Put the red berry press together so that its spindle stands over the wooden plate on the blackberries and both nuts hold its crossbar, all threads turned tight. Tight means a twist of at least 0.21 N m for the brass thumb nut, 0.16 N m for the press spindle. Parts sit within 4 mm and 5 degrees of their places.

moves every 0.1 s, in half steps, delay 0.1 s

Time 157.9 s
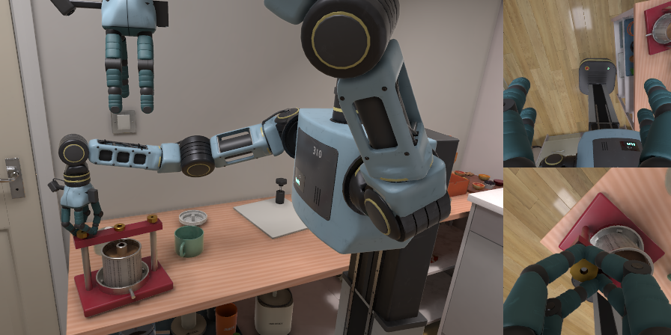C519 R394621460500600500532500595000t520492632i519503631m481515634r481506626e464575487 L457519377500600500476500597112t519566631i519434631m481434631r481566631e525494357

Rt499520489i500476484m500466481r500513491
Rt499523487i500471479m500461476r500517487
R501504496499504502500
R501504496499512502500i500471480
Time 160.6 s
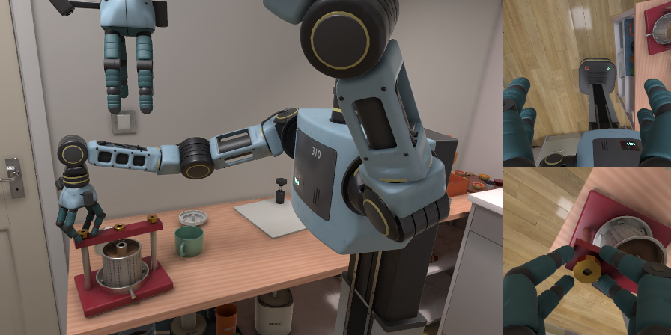C519 R393621460500600500556500583024t519480631i519520631m481520631r481478631e465576487 L457519376500600500476500597112t519566631i519434631m481434631r481566631e525494357

hold
hold
hold
hold
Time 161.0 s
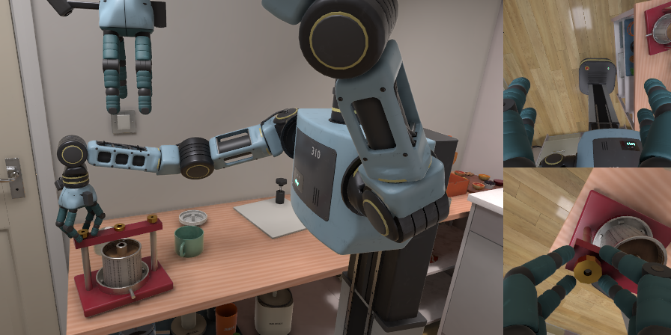C519 R393621460500600500556500583024t519480631i519520631m481520631r481480631e465576487 L457519376501600500476500597112t519566631i519434631m481434631r481566631e525494357

R504498501500494500500t500503499i500497499m500495499r500504499
R504496501500480500500t500510496i500486495m500484494r500516494
R504496501500452500500t500518493i500474489m500473488r500527488
R504496501500422500500t500520491i500470485m500470484r500530484
R502496501500402500500t500511495i500482491m500481490r500519490
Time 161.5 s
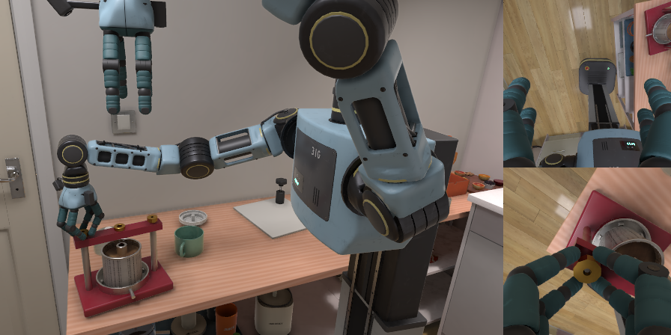C519 R393621460500600500547500588005t519489628i519510627m481509628r481490628e465576487 L457519376501600500476500597112t519566631i519434631m481434631r481566631e525494357

R502494501500394500500t500489505i500511505m500512505r500490504e496484507
R501494498499392502500t499486506i500514506m500518506r500485506
R502494499499396502500t499483507i500515506m500522507r500484506
R500498500500424500500t499490503i500511503m500520505r500491503
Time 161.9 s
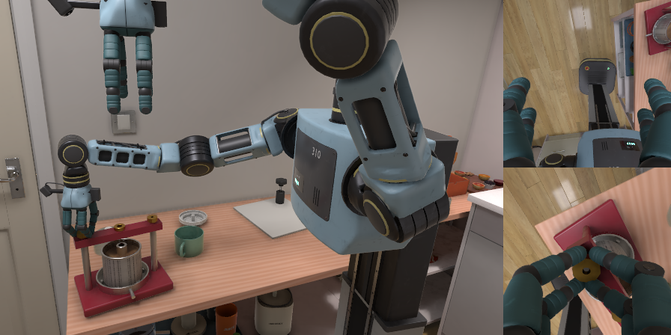C519 R394621460500600501491499600009t519487630i519513630m481507628r481488630e464575489 L457519376500600500476500597112t519566631i519434631m481434631r481566631e525494357

Rt499500500i500501500m500505501r500499500
R504498501500486500500t500504499i500497499m500496499r500503499
Rm500493498r500504498
Ri500497499r500503499
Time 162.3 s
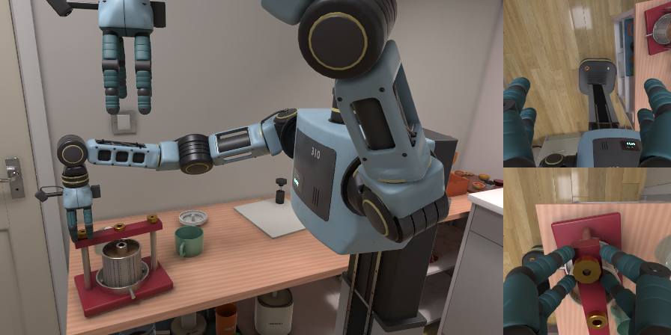C519 R393621460500600501459499591023t518481632i519520632m481522633r481480632e464574489 L457519376501600500476500597112t519566631i519434631m481434631r481566631e525494357

Rt500501499m500497499
Rt500507499i500493499m500494500r500505500
R502500499i500494500
Rt500505500m500495500r500505500
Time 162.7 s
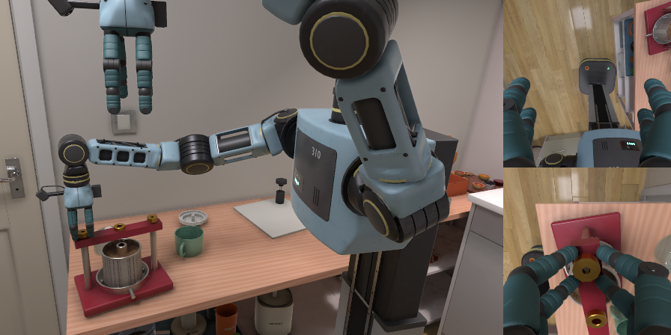C519 R394621460500600501459499591016t518484631i519516631m481517631r481484631e464574490 L457519376500600500476500597112t519566631i519434631m481434631r481566631e525494357

Rt500501500i500498500r500502500
Rt500503499i500494498m500494498r500506498
Rt500504498i500494497m500493497r500507497
Rt500503499i500496498m500495498r500505498
Rt500504499i500495498m500493498r500507498
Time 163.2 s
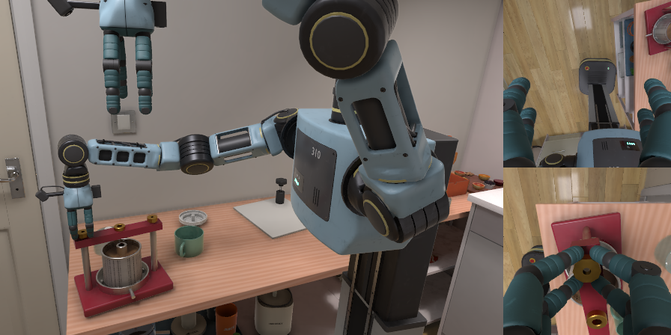C519 R393621460500600501459499591003t519490630i519509630m481511631r481488631e464574489 L457519376501600500476500597112t519566631i519434631m481434631r481566631e525494357

Rt500504499i500494498m500492497r500508497
Rt500504498i500493497r500509497
Rt500505498i500493497m500492496
Rt500504499m500493497
Ri500494498
hold
Rm500494498
Rt499502499i500496498m500495498r500506498
R502498501500502500500t499505498i500491496m500490496r500511496
R502498501500506500500t500510495i500483492m500482492r500518492
R502498501500520500500t500512494i500481490m500480490r500521489
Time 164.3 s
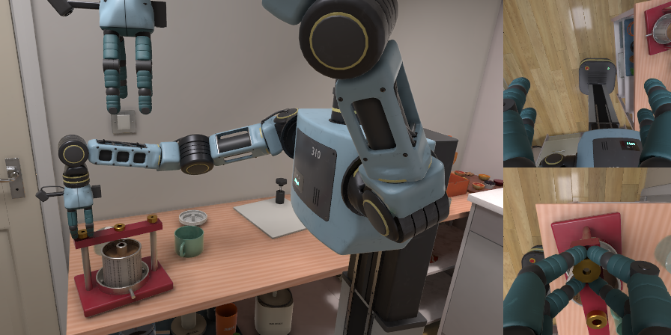C519 R393621460500600501459499591000t519493630i519508630m481509630r481490630e464574489 L457519376501600500476500597112t519566631i519434631m481434631r481566631e525494357

R502498501500542500500t500514493i500479488m500478488r500523487
R502496499500562500500t499516492i500477486m500477486r500525485
R502496499500574500500t499517490i500475484m500474483r500526483
R502496499499566502500t499518490
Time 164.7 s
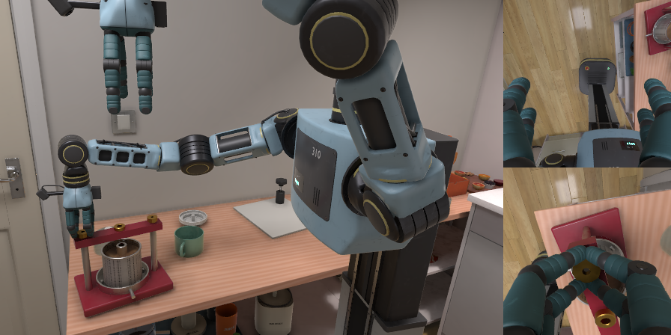C519 R394621460500600501477500597000t519493630i519504629m481506630r481495629e464574489 L457519376500600500476500597112t519566631i519434631m481434631r481566631e525494357

R502496501499544502500
hold
hold
hold
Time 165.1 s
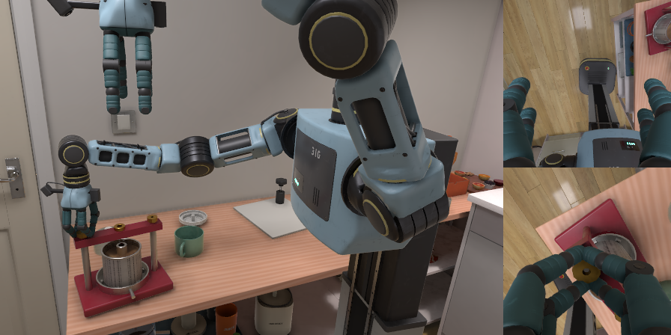C519 R394621460500600500504500600000t519492630i519502628m481507630r481497629e464575489 L457519376501600500476500597112t519566631i519434631m481434631r481566631e525494357

hold
Rt499518490r500522485
Rt499510494i500487491m500483490r500513491
Rt499494499i500506499m500503498r500493499
Rt499483501i500521502m500517501r500479502
R501494496t499481502i500523503m500518502r500476503
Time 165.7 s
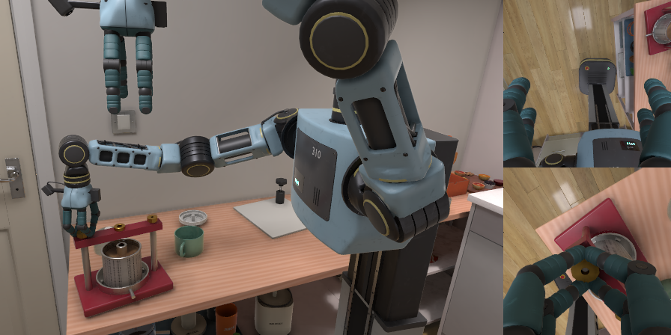C519 R394621460500600500506500600000t519492629i519505628m481508629r481496628e464576489 L457519376500600500476500597112t519566631i519434631m481434631r481566631e525494357

Rt499481502i500523503r500474503
Rt500492501i500511501m500508501r500485501
Rt500499500i500503500r500496500
Ri500499500r500502500
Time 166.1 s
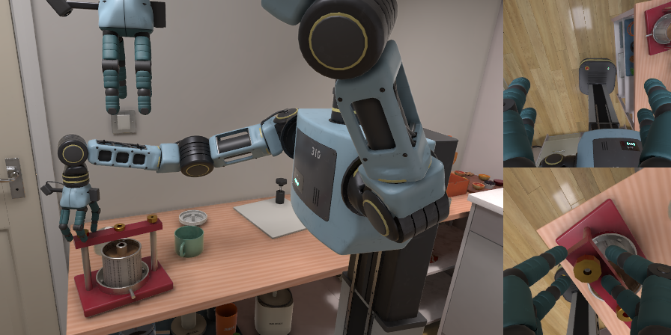C519 R393621459500600500506500600040t518472631i519528631m481524631r481472631e464575488 L457520376501600500476500597112t519566631i519434631m481434631r481566631e525494357

Rt500502500i500498500
hold
hold
R502496501r500501500
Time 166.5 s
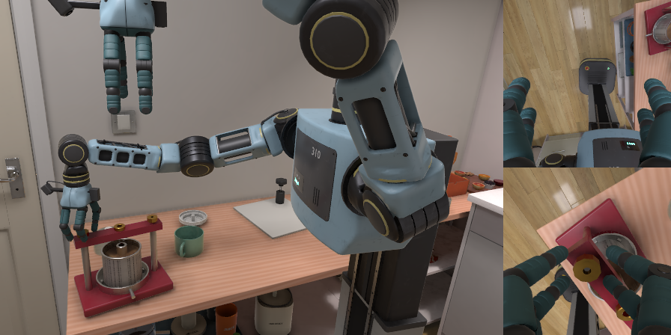C519 R393620460500600500507500600037t519473631i519527631m481526631r481473631e464575488 L457519376500600500476500597112t519566631i519434631m481434631r481566631e525494357

R502486501
R504474501
R504456499
R504442499
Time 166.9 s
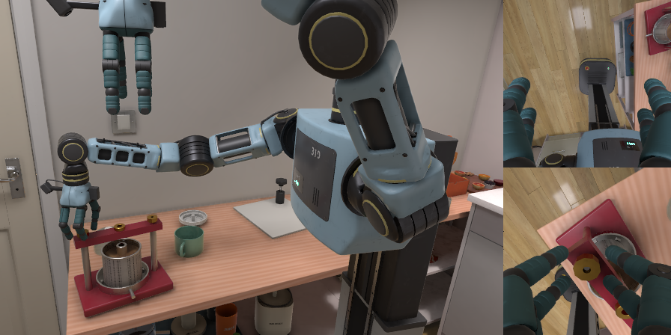C519 R393619460500600500507500600037t519474631i519526631m481526631r481474631e464575488 L457519376501600500476500597112t519566631i519434631m481434631r481566631e525494357

R504444499
R504454499
hold
hold
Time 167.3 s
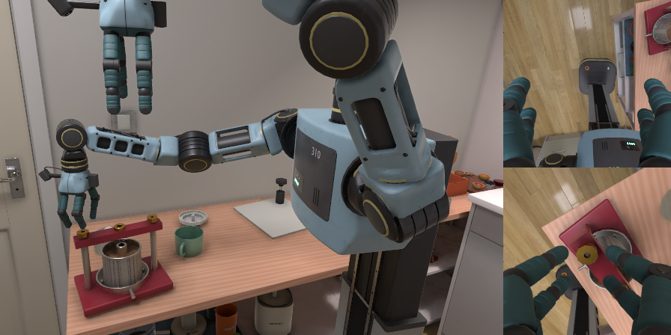C519 R393610460500600500507500600037t519474631i519526631m481526631r481474631e463572488 L457519376501600500476500597112t519566631i519434631m481434631r481566631e525494357

R504496501
hold
hold
hold
B496499500
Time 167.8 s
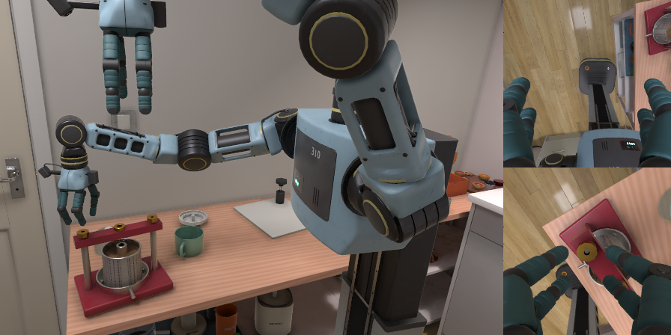C519 R393609460500600500507500600037t519474631i519526631m481526631r481474631e463571488 L457519376501600500476500597112t519566631i519434631m481434631r481566631e525494357

B483497500
B467494500
B456492500
B455492500
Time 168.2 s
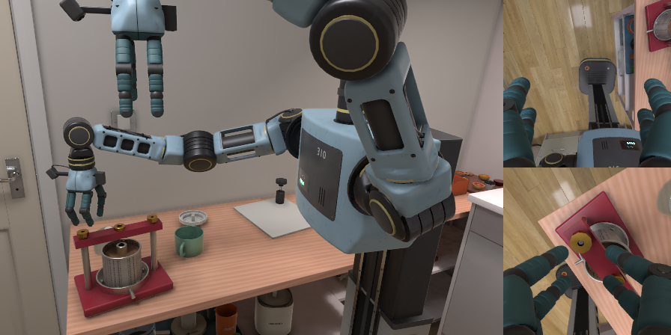C519 R400610463500600501507499600037t519474631i519526631m481526631r481474631e469571492 L463520379501600500476500597112t519566631i519434631m481434631r481566631e532494360

B464494500
B481497500
hold
R480510488
